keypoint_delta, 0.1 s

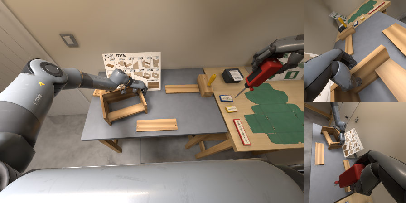R 404 289 317, 3 100 2, -76 1 65, 36, tips 9 20 122, 26 72 124, 6 73 124, -14 43 57. L -85 666 486, 0 100 2, -95 1 -30, 27, tips 17 -27 123, 26 -71 125, 6 -71 124, -15 -69 121. Base. Head -2 58. Camera 782, 0 85 53, 100 0 0

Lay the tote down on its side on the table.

R500499500488500509510499490t509542485i498477493m500478491r500500500 L500500500486501495513500503t500508500i500495500m500495500r499493500 B500500500
